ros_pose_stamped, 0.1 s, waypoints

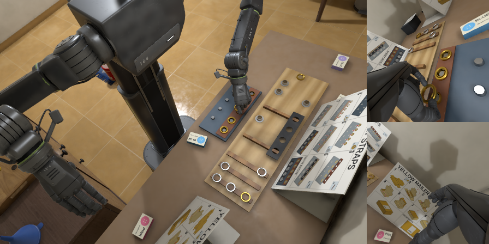R 329 -410 1196, 0 0 -100, 100 0 0, 81, tips 13 -10 103, 18 89 104, 3 90 105, -11 90 102, -24 88 86. L 320 153 824, 0 0 -100, -76 65 0, 18, tips 14 -18 91, 14 -59 92, 6 -37 53, -8 -35 47, -18 -34 43. Base. Camera 653 -321 1690, -46 28 -84, 72 67 -17
right_pose: {position: {x: 0.3291, y: -0.4104, z: 1.1955}, orientation: {x: -0.707, y: -0.707, z: 0.000, w: 0.001}}
right_gripper: {position: 0.0806}
right_thumb: {thumb_x: 0.0125, thumb_y: -0.0103, thumb_z: 0.1033}
right_index: {index_x: 0.0178, index_y: 0.0890, index_z: 0.1043}
right_middle: {middle_x: 0.0033, middle_y: 0.0896, middle_z: 0.1053}
right_ring: {ring_x: -0.0105, ring_y: 0.0899, ring_z: 0.1022}
right_little: {little_x: -0.0237, little_y: 0.0878, little_z: 0.0858}
left_pose: {position: {x: 0.3201, y: 0.1527, z: 0.8238}, orientation: {x: 0.421, y: -0.907, z: 0.001, w: 0.001}}
left_gripper: {position: 0.0176}
left_thumb: {thumb_x: 0.0142, thumb_y: -0.0179, thumb_z: 0.0910}
left_index: {index_x: 0.0139, index_y: -0.0589, index_z: 0.0919}
left_middle: {middle_x: 0.0056, middle_y: -0.0374, middle_z: 0.0526}
left_ring: {ring_x: -0.0083, ring_y: -0.0352, ring_z: 0.0472}
left_little: {little_x: -0.0183, little_y: -0.0342, little_z: 0.0432}
base: {forward: 0.0000, left: 0.0000, turn_left: 0.000}

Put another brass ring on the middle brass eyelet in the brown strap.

right_pose: {position: {x: 0.3297, y: -0.4110, z: 1.1951}, orientation: {x: -0.707, y: -0.707, z: 0.000, w: 0.001}}
left_pose: {position: {x: 0.3189, y: 0.1542, z: 0.8174}, orientation: {x: 0.420, y: -0.907, z: 0.001, w: -0.001}}
left_gripper: {position: 0.0029}
left_thumb: {thumb_x: 0.0144, thumb_y: -0.0236, thumb_z: 0.0892}
left_index: {index_x: 0.0150, index_y: -0.0509, index_z: 0.0892}
left_middle: {middle_x: 0.0056, middle_y: -0.0369, middle_z: 0.0532}
left_ring: {ring_x: -0.0083, ring_y: -0.0350, ring_z: 0.0477}
left_little: {little_x: -0.0180, little_y: -0.0343, little_z: 0.0432}
base: {forward: 0.0003, left: -0.0004, turn_left: 0.000}
